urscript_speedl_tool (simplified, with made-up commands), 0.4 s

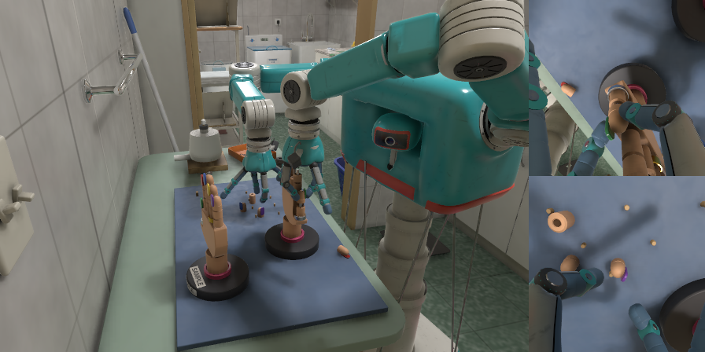R -19 448 878, 0 100 0, 30 0 -95, 35, tips 0 -24 123, 96 0 108, 0 24 123, -96 0 109. L 71 353 690, -1 100 -1, -87 -1 -49, 12, tips 0 12 122, 85 0 117, 0 -13 122, -85 0 117. Base. Camera 526, -1 41 91, 100 1 0

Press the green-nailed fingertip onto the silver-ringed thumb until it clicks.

right: speedl(in_tool([0.000, 0.000, 0.000, 0.00, 0.00, 0.00]), a=5)
right: rq_move(184)
right: set_thumb([0.000, 0.000, 0.000])
right: set_index([0.000, 0.000, 0.000])
right: set_middle([0.000, 0.000, 0.000])
right: set_ring([0.000, 0.000, 0.000])
left: speedl(in_tool([0.000, 0.000, 0.032, 0.00, 0.00, 0.00]), a=5)
left: rq_move(255)
left: set_thumb([0.000, 0.000, 0.000])
left: set_index([0.000, 0.000, 0.000])
left: set_middle([0.000, 0.000, 0.000])
left: set_ring([0.000, 0.000, 0.000])
set_base([0.000, 0.000, 0.000])
